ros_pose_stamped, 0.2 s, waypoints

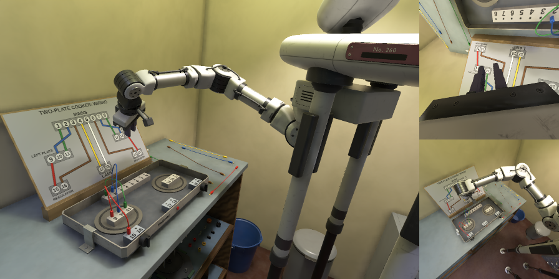R 597 489 242, 56 -15 -82, -48 75 -46, 19. Base. Camera -227 710 539, 77 -53 -35, -54 -84 9
pose: {position: {x: 0.5972, y: 0.4886, z: 0.2424}, orientation: {x: -0.310, y: 0.902, z: -0.167, w: 0.251}}
gripper: {position: 0.0192}
base: {forward: 0.0000, left: 0.0000, turn_left: 0.000}

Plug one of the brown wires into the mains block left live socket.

pose: {position: {x: 0.6316, y: 0.4509, z: 0.2424}, orientation: {x: -0.422, y: 0.854, z: -0.188, w: 0.242}}
